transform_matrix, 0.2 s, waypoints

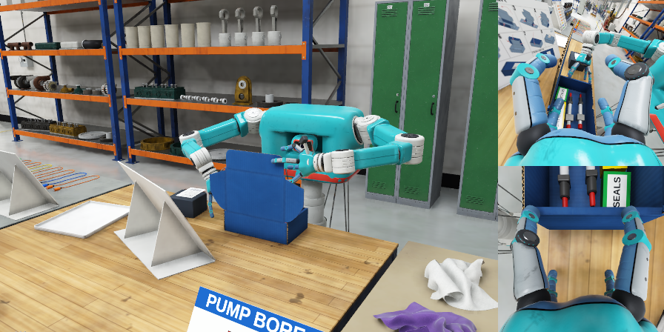R 486 -136 856, 0 57 -82, 72 -57 -40, 126, tips 0 -75 122, 74 0 123, 0 72 123, -73 0 123. L 541 131 1070, -3 -99 -17, -41 -14 90, 90, tips 0 52 123, 52 0 123, 0 -52 123, -52 0 123. Base. Camera 1796 787 1454, -82 -51 -26, -53 85 -2
right matrix: 0.697 0.717 -0.002 0.486 0.589 -0.571 0.572 -0.136 0.409 -0.400 -0.821 0.856; gripper: 0.126; thumb: 0.000 -0.075 0.122; index: 0.074 0.000 0.123; middle: 0.000 0.072 0.123; ring: -0.073 0.000 0.123
left matrix: 0.911 -0.412 -0.026 0.541 -0.094 -0.144 -0.985 0.131 0.402 0.900 -0.170 1.070; gripper: 0.090; thumb: 0.000 0.052 0.123; index: 0.052 0.000 0.123; middle: 0.000 -0.052 0.123; ring: -0.052 0.000 0.123
base: 0.000 0.000 0.000

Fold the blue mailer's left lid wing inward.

right matrix: 0.699 0.715 -0.005 0.484 0.604 -0.586 0.541 -0.134 0.384 -0.381 -0.841 0.847; gripper: 0.119; thumb: 0.000 -0.062 0.126; index: 0.065 0.000 0.126; middle: 0.000 0.072 0.124
left matrix: 0.755 -0.655 0.026 0.531 -0.100 -0.154 -0.983 0.132 0.648 0.740 -0.181 1.056; gripper: 0.091; thumb: 0.000 0.051 0.123
